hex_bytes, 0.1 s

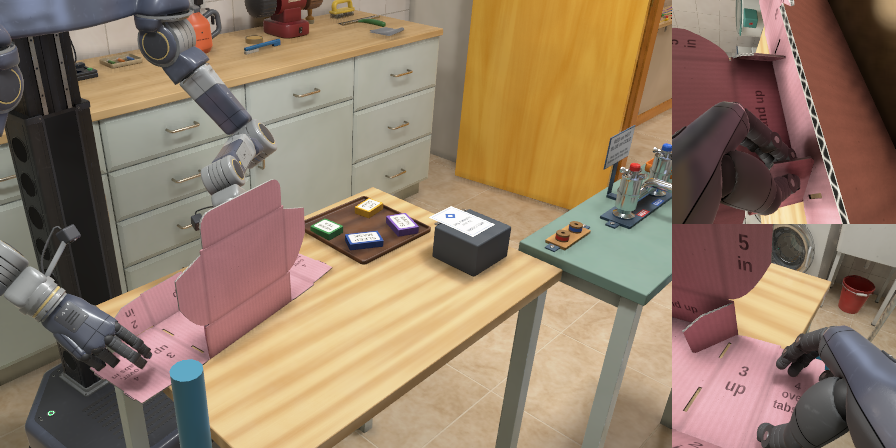R -332 703 853, 35 86 36, 78 -5 -62, 57, tips 15 11 125, 24 83 126, 6 84 125, -10 40 66, -21 39 60. L -130 712 1039, 63 75 -21, 30 1 95, 0, tips 14 -36 124, 24 -49 125, 6 -46 123, -10 -43 56, -22 -42 51. Base. Camera 741, 0 48 88, 100 -1 0

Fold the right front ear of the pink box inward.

7FA7217FF7B48067A3663800800800800800800800800800800800800800800800800800800800800800FE6800800800800800800800800800800800800800800800800800800
